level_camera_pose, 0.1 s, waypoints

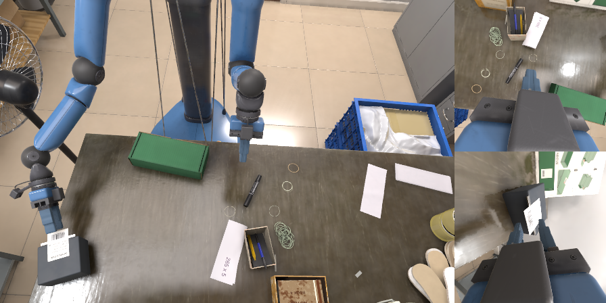R -494 886 196, 28 44 -86, 13 -90 -42, 35. L 82 743 381, -4 82 -58, -100 0 6, 0. Base. Camera 973, 4 88 47, 100 -5 0
R376722299528544414513410458035 L521686345496582442400500506000 B500500500

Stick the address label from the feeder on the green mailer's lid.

R377723296526544414513410458035
